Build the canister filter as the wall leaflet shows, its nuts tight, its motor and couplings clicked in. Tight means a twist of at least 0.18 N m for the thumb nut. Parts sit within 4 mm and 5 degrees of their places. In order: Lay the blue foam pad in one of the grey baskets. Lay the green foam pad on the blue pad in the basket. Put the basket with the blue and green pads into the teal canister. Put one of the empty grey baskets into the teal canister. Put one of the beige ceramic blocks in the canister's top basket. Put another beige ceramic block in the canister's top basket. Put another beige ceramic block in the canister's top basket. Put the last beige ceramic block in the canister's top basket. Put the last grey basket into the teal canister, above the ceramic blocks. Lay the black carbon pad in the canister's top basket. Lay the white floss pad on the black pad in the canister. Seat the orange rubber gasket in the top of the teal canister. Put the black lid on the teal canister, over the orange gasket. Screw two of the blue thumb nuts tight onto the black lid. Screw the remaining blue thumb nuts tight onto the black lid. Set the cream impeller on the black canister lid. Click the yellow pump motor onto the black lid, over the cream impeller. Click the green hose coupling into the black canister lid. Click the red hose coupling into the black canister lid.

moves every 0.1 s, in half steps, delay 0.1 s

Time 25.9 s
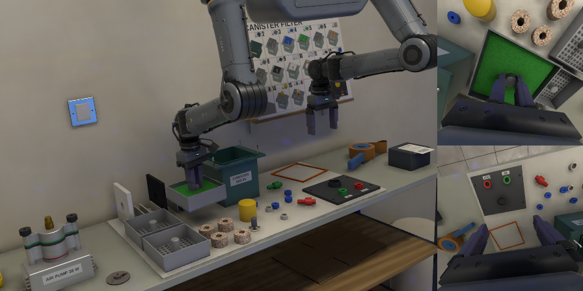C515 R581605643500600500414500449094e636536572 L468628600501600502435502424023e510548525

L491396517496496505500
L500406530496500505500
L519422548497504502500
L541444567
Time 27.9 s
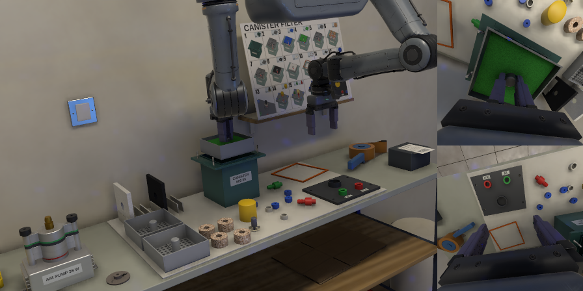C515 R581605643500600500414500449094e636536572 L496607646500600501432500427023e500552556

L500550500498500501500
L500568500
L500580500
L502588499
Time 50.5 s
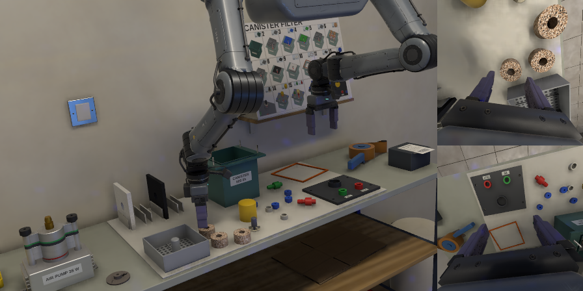C515 R581605643500600500414500449094e636536572 L473648571500600500503500400064e506541506

L503524500
L502530499
L499530498
L498518501
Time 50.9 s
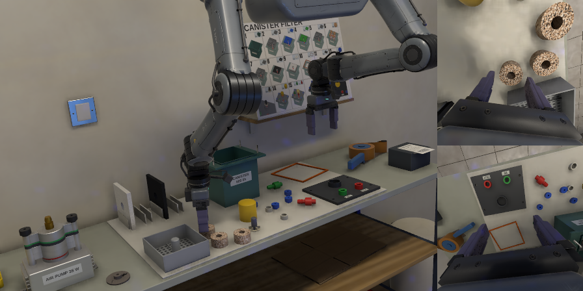C515 R581605643500600500414500449094e636536572 L473653571500600500503500400064e504542507

L501506502
hold
L500500500500500500478
hold
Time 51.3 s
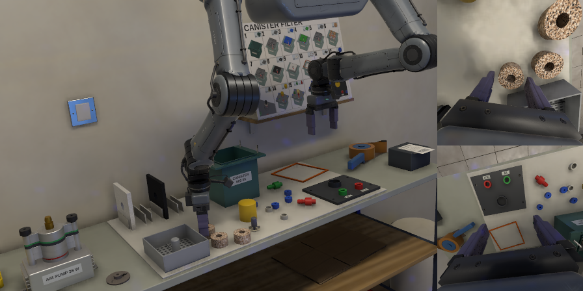C515 R581605643500600500414500449094e636536572 L473655571500600500503500400064e504543509

hold
hold
hold
hold
hold
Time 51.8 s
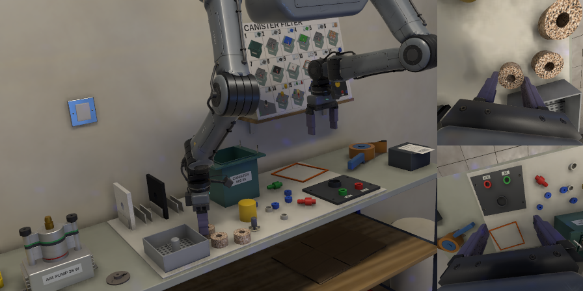C515 R581605643500600500414500449094e636536572 L473655571500600500503500400048e504543509

hold
hold
L500500500500500500490
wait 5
L501484502
L504464505
L511446514499502498500e511490484
L518432534500504497500e513492487
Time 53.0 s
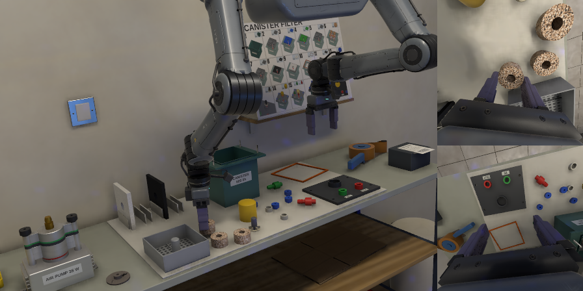C515 R581605643500600500414500449094e636536572 L474648572500600500502500400048e505541506

L527426552499506498500
L537428565499508498500
L542432571500508500500
L540432572500508500500
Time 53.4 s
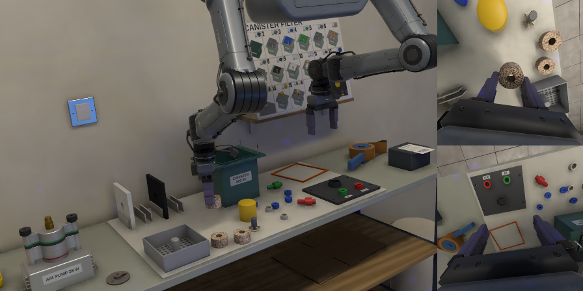C515 R581605643500600500414500449094e636536572 L481634584501600500497500400048e508541507

L540434572500508497500
L541436577500510497500
L541442580500510500500
L537448585500508500500
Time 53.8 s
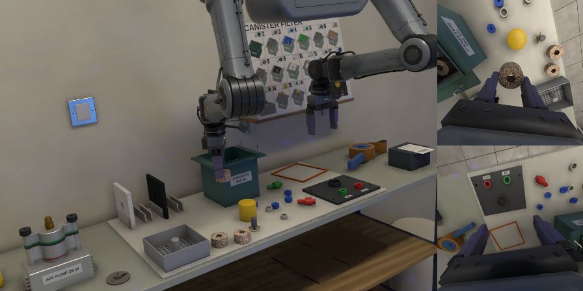C515 R581605643500600500414500449094e636536572 L491617603501600500490500401048e506546516

L536458590502508499500
L537470595502508499500
L534484597501510502500
L534494600501510502500
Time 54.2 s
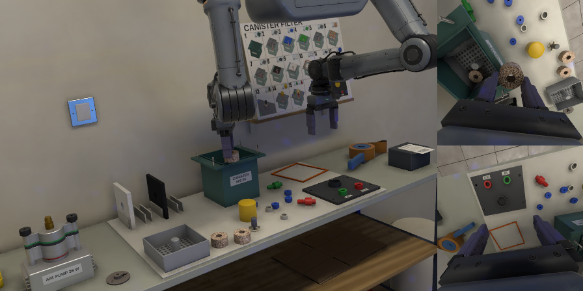C515 R581605643500600500414500449094e636536572 L499611624501600500483500401048e502551534

L533502598500508500500
L531506587500508500500
L522506561
L511506534501502502500
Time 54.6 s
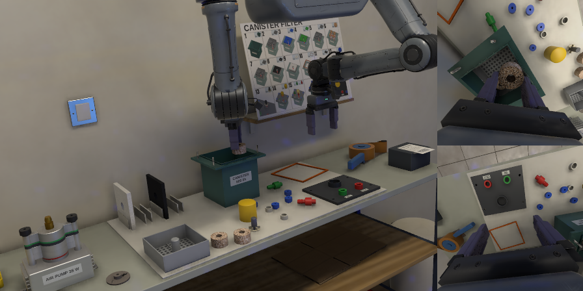C515 R581605643500600500414500449094e636536572 L505611641500600500478500403048e500553549

L504506512
L500502503
hold
hold
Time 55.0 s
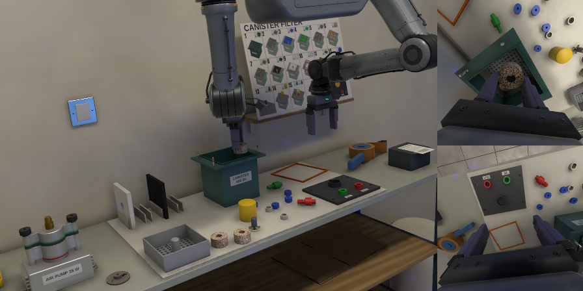C515 R581605643500600500414500449094e636536572 L506612644500600500477500403048e499553554

L500504500
L500512500
L500536500
L500560500
L500576500
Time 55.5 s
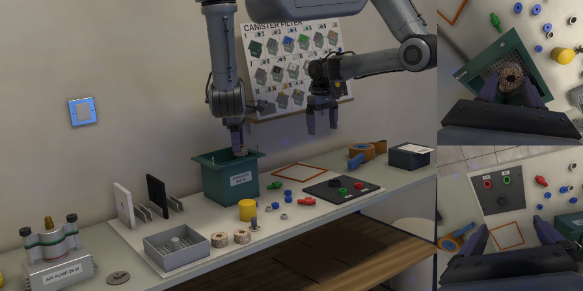C515 R581605643500600500414500449094e636536572 L506618644500600500477500403048e498553555

L500582500
L500576500e486498521
L500564500e489498521
L497542500e495498514
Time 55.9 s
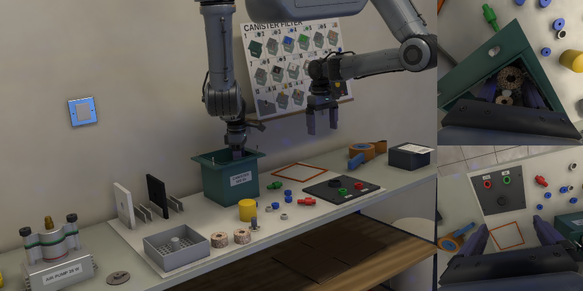C515 R581605643500600500414500449094e636536572 L506635644499600500477500403048e496552559

L502522499500500497510e499498508
L500508500500500500506e498500504
L500502500
L502500499500500500500
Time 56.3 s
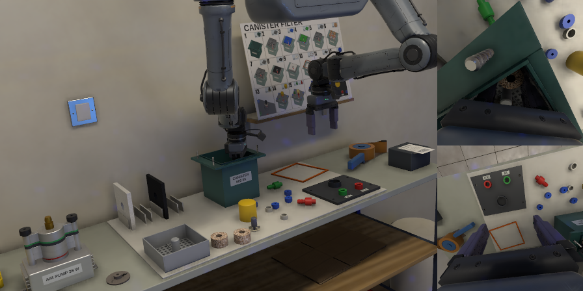C515 R581605643500600500414500449094e636536572 L506640644500600500477500403058e495552561

hold
hold
hold
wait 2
L500486500
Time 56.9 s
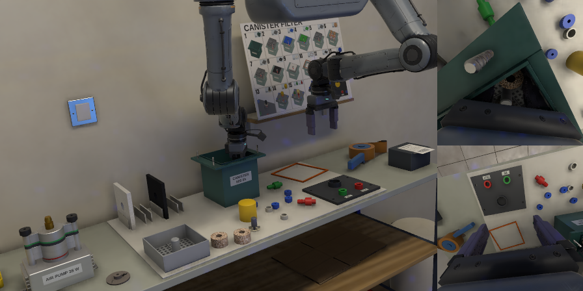C515 R581605643500600500414500449094e636536572 L506640644500600500477500403054e495552560

L500470500
L500446500
L500424500
L500414497
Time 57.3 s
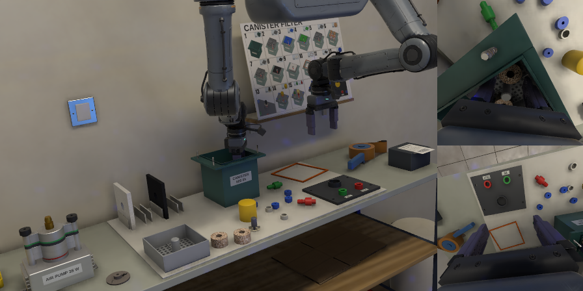C515 R581605643500600500414500449094e636536572 L506631644500600500477500403054e497552556

L500416490500500500509
L500440470
L501470446501500502500
L502490420502500503500
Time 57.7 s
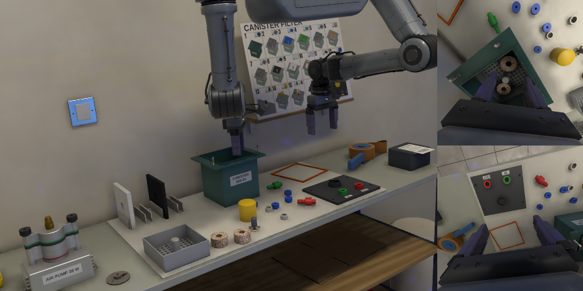C515 R581605643500600500414500449094e636536572 L506616641500600501477501403054e499553551

L500502402504500502500
L500512394
L500520394501500502500
L499528397
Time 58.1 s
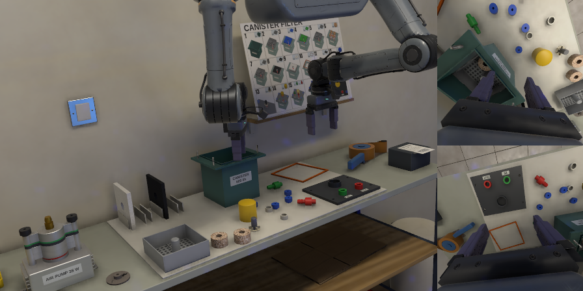C515 R581605643500600500414500449094e636536572 L506616618498600503477503403063e493549525

L497536397
L496544400499500498500e463464432
L494550404496500498500e463466442
L494552406
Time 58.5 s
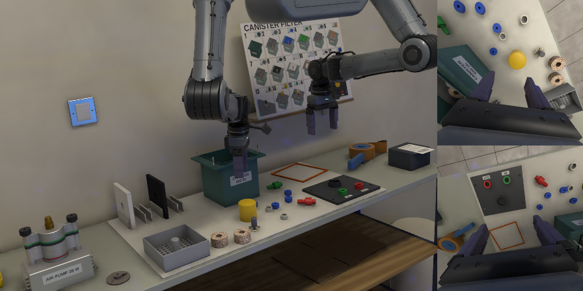C515 R581605643500600500414500449094e636536572 L505625595498600503477502403063e484541509

L495554405499500498500
L496552402498500497500
L497552404
L496552412
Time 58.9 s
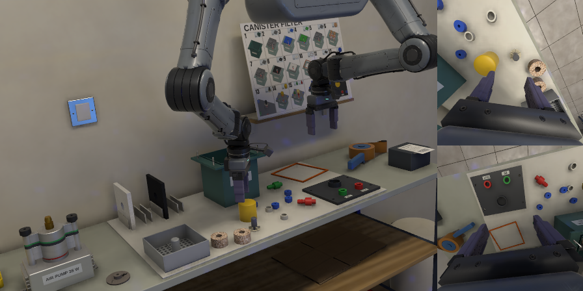C515 R581605643500600500414500449094e636536572 L504637574500600501477501403063e478534499

L495552421
L497542444497500500500
L500528470
L500514490
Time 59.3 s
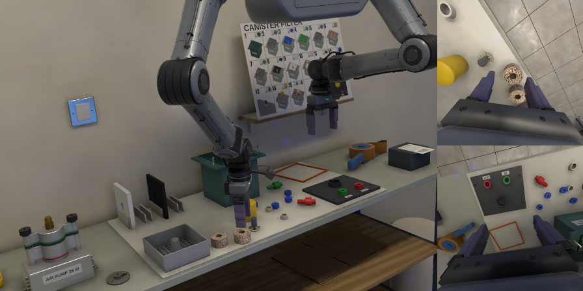C515 R581605643500600500414500449094e636536572 L503647559500600500477500403063e477531497

hold
hold
hold
L501512502
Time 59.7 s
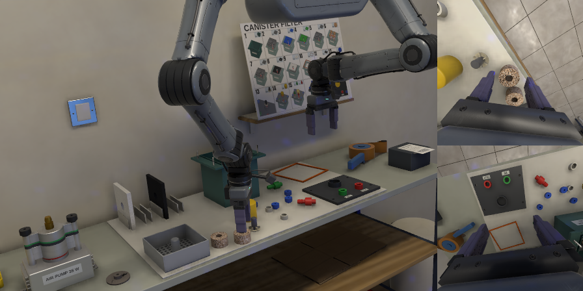C515 R581605643500600500414500449094e636536572 L503648558500600500477500403063e477532497

L501524502
L501530502
L500530500e502512516
L500520500
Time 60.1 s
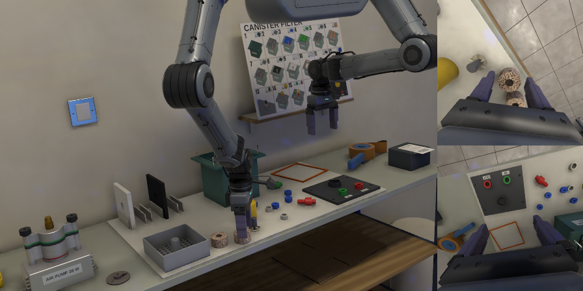C515 R581605643500600500414500449094e636536572 L504654558500600500477500403063e479534500

hold
hold
L500498500500502500478
hold
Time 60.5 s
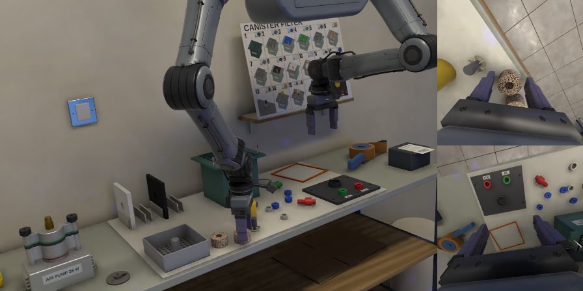C515 R581605643500600500414500449094e636536572 L504655558500600500477500403063e479535500

hold
hold
hold
hold
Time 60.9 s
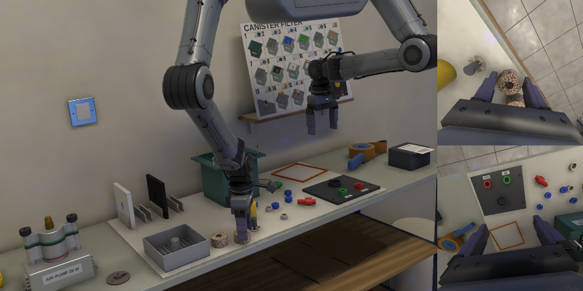C515 R581605643500600500414500449094e636536572 L504655558500600500476500403049e478535500

hold
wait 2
L500500500502500499490
hold
hold
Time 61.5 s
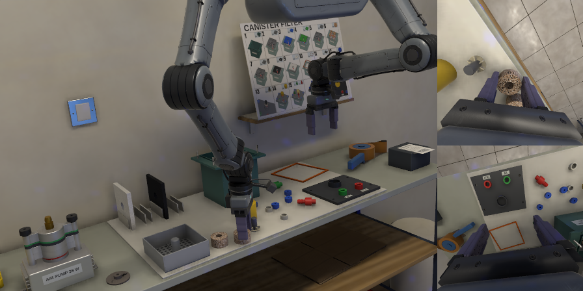C515 R581605643500600500414500449094e636536572 L504655558501600500476500403048e478535500

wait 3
L498474504500498500500
L499446511500492500500
L496436534500480500500
L493438560500466500500
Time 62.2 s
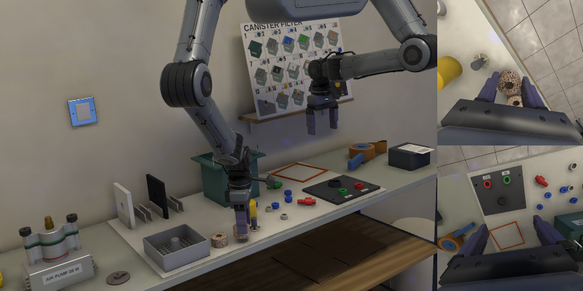C515 R581605643500600500414500449094e636536572 L503649559501600500479500402047e477532498

L492440582500454500500
L490440589500448500500
L490440589498448501500
L488440590500448503500
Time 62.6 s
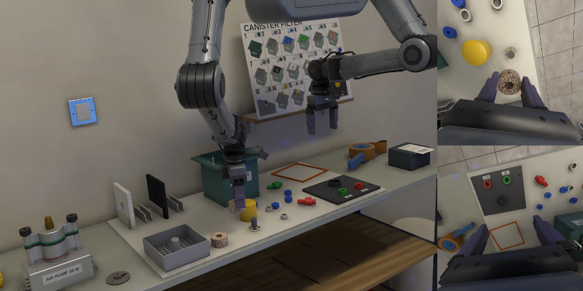C515 R581605643500600500414500449094e636536572 L501634578501600500517500401047e492537499

L488438593501448502500
L489440591501448502500
L489442591500446500500
L486444594500446500500
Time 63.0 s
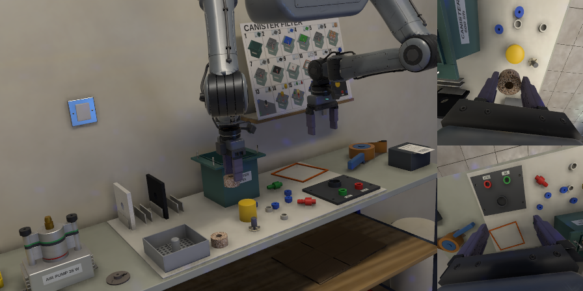C515 R581605643500600500414500449094e636536572 L499620598500600501555501416047e500544512

L489452597502444499500
L487462601501444502500
L487478605500442500500
L485492605500444500500
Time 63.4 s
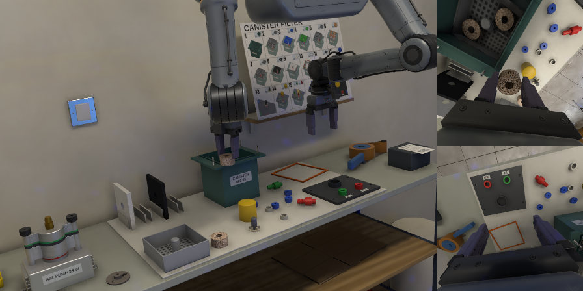C515 R581605643500600500414500449094e636536572 L496611617500600501582501443047e498550526

L489506584500454500500
L491514557500468500500
L495512526502484499500
hold
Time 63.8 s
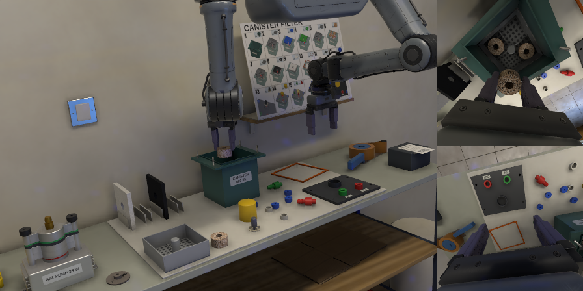C515 R581605643500600500414500449094e636536572 L493612637500600500597500476047e498553547

hold
L500500500
hold
L500504500
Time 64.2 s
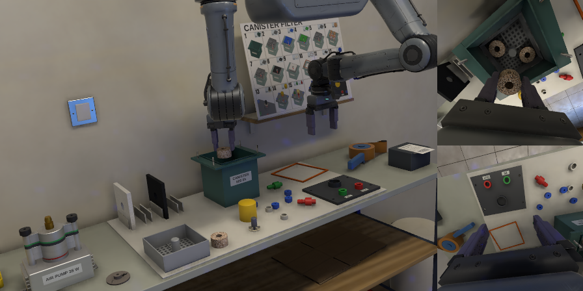C515 R581605643500600500414500449094e636536572 L493612637500600501597500477047e498553547

L500512500
L500536500
L500560500
L500576500e516500511
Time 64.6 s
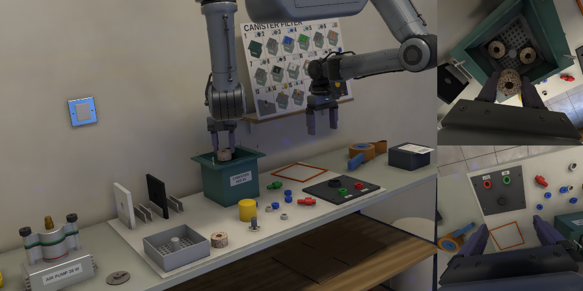C515 R581605643500600500414500449094e636536572 L493618637500600501597500477047e501553548

L501582502
L498576501
L500564500
L500542500
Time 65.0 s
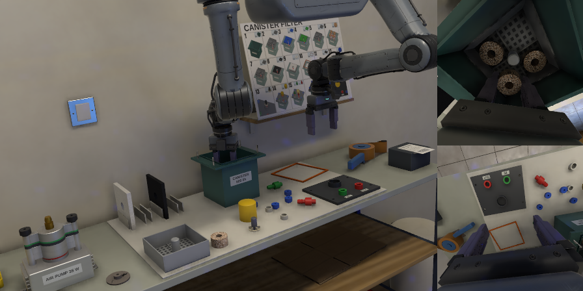C515 R581605643500600500414500449094e636536572 L494635637500600501597500477047e504553552

L499522498501500502510
L500508500498500501508
hold
L500500503500500500500
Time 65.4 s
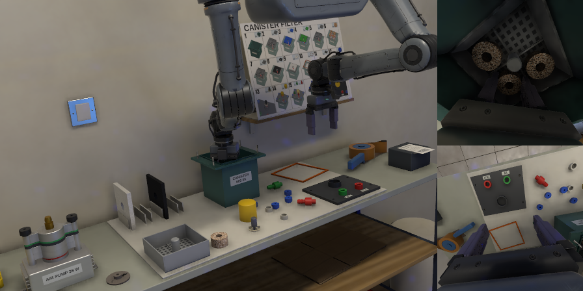C515 R581605643500600500414500449094e636536572 L493640637500600500597500477047e504553553

hold
hold
L500498500
hold
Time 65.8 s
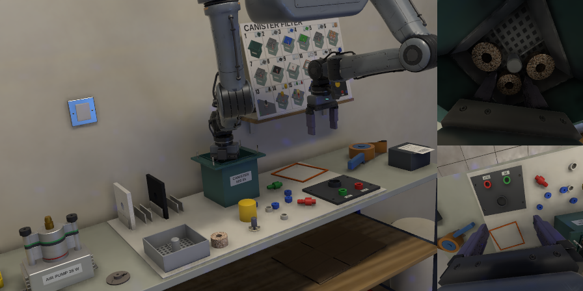C515 R581605643500600500414500449094e636536572 L493640637500600500597500477055e504553553

hold
hold
L499478498
L499450498
L500426500
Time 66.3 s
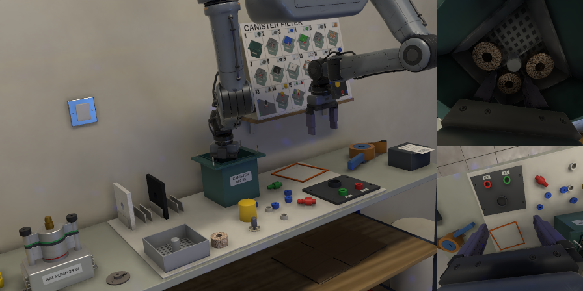C515 R581605643500600500414500449094e636536572 L493638637500600501597500477055e504553552

L502410499
L505414494500502500500
L509432483502508499509
L519460455502518499500
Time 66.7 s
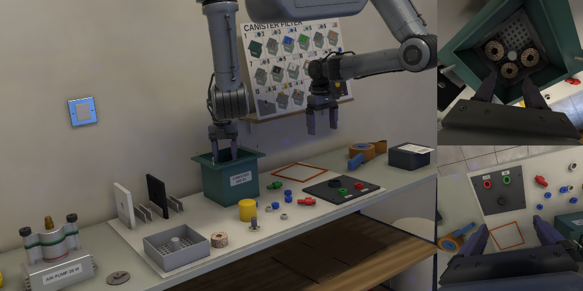C515 R581605643500600500414500449094e636536572 L494618636500600501597501475055e500553545

L527486427502530499500
L523502405502536499500
L511510396502538499500
L497522394501540502500
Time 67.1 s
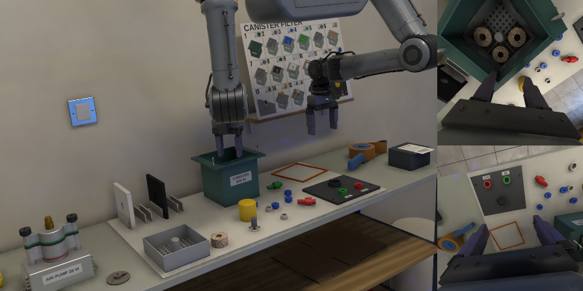C515 R581605643500600500414500449094e636536572 L498614622501600503590500457064e500551530

L487532397500538503500
L480542402498536501500e516464422
L480548405498534501500e511464431
L478552406497534502500e503466442
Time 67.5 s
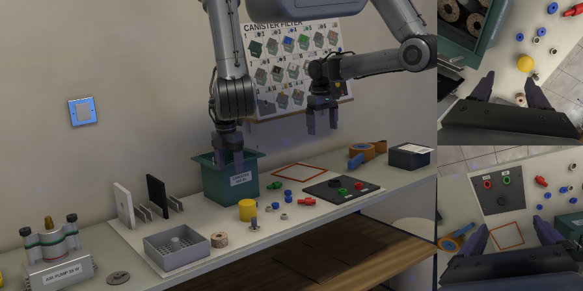C515 R581605643500600500414500449094e636536572 L496623596501600502571501430064e504541506

L480556407497534502500
L478554409498534501500
L477552407498534501500
L477552407498532501500e462470461
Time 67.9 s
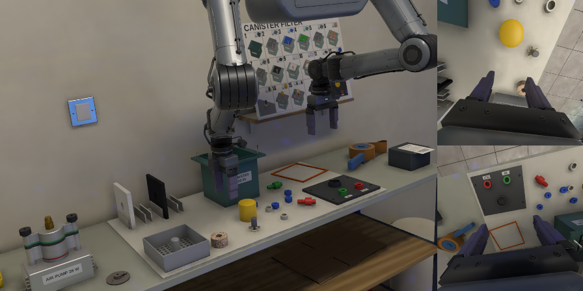C515 R581605643500600500414500449094e636536572 L491633578500600501553501415064e503536498

L478554411499532498500e458474469
L484550429499526498500e467484483
L490544454500516500500e476494495
L496526478500508500500
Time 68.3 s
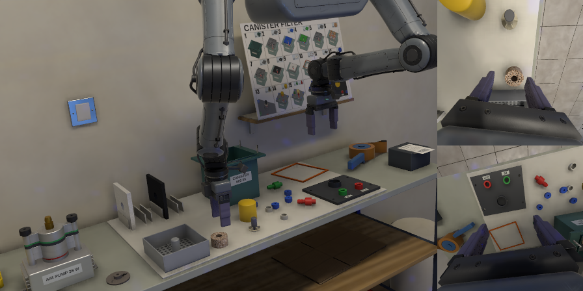C515 R581605643500600500414500449094e636536572 L487646558500600500531500405064e494530491

hold
L498500501
hold
L501502502
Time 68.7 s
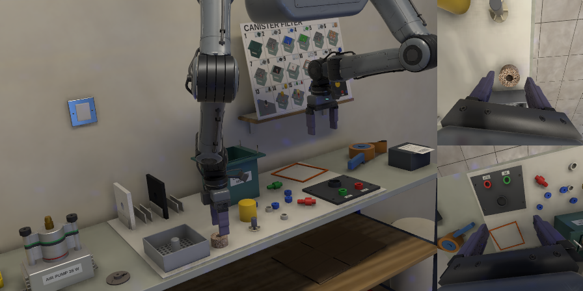C515 R581605643500600500414500449094e636536572 L486648556500600500528500404064e493530491

L501512502
L501524502
L500530500
L500530500
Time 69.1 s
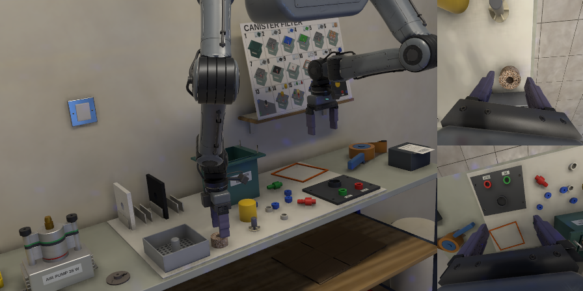C515 R581605643500600500414500449094e636536572 L486652556500600500528500404064e494533494

L500518500
hold
hold
L500500500500500500478
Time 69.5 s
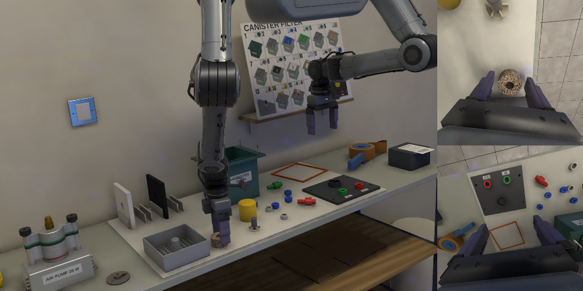C515 R581605643500600500414500449094e636536572 L486655556500600500528500404064e494534495

hold
hold
hold
hold
L500500500500500500492
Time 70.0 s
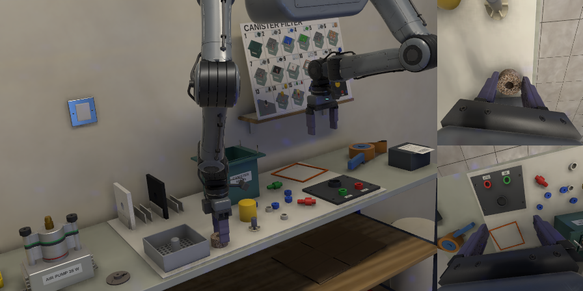C515 R581605643500600500414500449094e636536572 L486655556500600500528500404047e494534495

hold
hold
L500476503
L502450509500504500500
L505436529498518501500
